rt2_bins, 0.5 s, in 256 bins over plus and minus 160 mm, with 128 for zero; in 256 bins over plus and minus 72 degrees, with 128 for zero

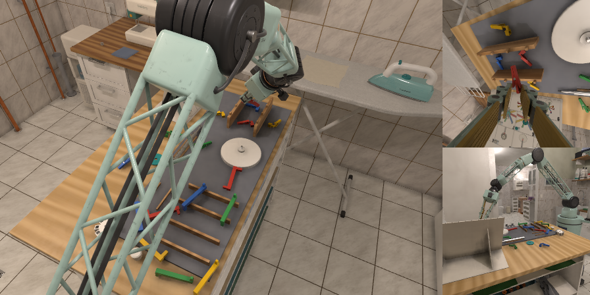R 1037 -135 1026, 54 35 -76, -77 56 -29, 22. Base. Camera 70 -247 1726, 68 15 -72, 24 -97 3

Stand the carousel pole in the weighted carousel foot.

0 20 178 107 128 127 143 255 128 128 128
